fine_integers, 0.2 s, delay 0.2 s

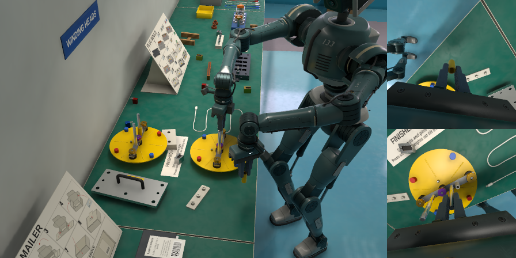R 542 30 149, 0 0 -100, -72 -70 0, 11. L 579 304 147, 0 1 -100, 100 3 0, 16. Base. Camera 1132 1223 1135, -29 -74 -60, -93 37 0
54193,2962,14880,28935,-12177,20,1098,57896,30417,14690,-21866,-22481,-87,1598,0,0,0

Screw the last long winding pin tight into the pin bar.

54209,3035,14877,20589,-23722,20,0,57916,30422,14677,-21865,-22482,-85,1276,5,-2,0
